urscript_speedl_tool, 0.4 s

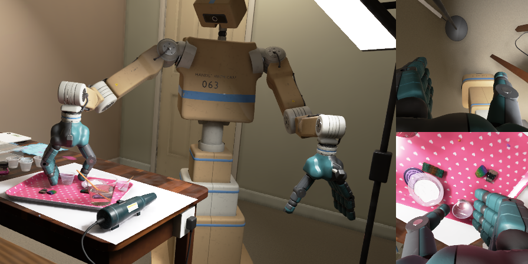R -392 418 1208, -5 100 4, -96 -3 -28, 59, tips 0 -44 181, 43 40 184, 14 40 184, -14 40 184, -43 40 184. L 427 452 1172, 0 100 0, -99 0 -13, 156, tips 0 97 180, 43 -93 183, 14 -93 183, -14 -93 183, -43 -93 183. Camera 455, 2 20 98, 100 -8 0

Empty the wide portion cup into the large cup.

speedl(in_tool([-0.001, 0.000, -0.001, 0.00, 0.00, 0.00]), a=5) # right
rq_move(171) # right
set_thumb([0.000, 0.010, 0.000]) # right
set_index([0.000, -0.009, 0.000]) # right
set_middle([0.000, -0.009, 0.000]) # right
set_ring([0.000, -0.009, 0.000]) # right
set_little([0.000, -0.009, 0.000]) # right
speedl(in_tool([0.000, 0.000, 0.000, 0.00, 0.00, 0.00]), a=5) # left
rq_move(0) # left
set_thumb([0.000, 0.000, 0.000]) # left
set_index([0.000, 0.000, 0.000]) # left
set_middle([0.000, 0.000, 0.000]) # left
set_ring([0.000, 0.000, 0.000]) # left
set_little([0.000, 0.000, 0.000]) # left
